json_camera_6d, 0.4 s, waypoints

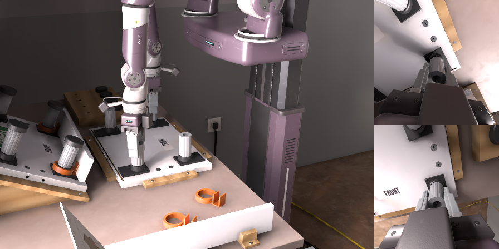R -124 -57 1599, -1 92 40, -32 -38 87, 35. L -144 73 1301, -1 92 39, -25 38 -89, 35. Base. Camera 671, 1 -92 -40
{"right": {"position": [-0.124, -0.057, 1.599], "rotation": [-0.949, 0.118, -0.292, -0.315, -0.377, 0.871], "gripper": 0.035}, "left": {"position": [-0.144, 0.073, 1.301], "rotation": [0.967, 0.106, -0.230, -0.253, 0.376, -0.892], "gripper": 0.035}, "base": [0.000, 0.000, 0.000]}

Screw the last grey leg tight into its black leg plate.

{"right": {"position": [-0.123, -0.057, 1.600], "rotation": [-0.828, -0.231, 0.512, 0.561, -0.330, 0.759], "gripper": 0.000}, "left": {"position": [-0.144, 0.073, 1.300], "rotation": [0.383, 0.363, -0.850, -0.924, 0.144, -0.355], "gripper": 0.025}, "base": [0.000, 0.000, 0.001]}
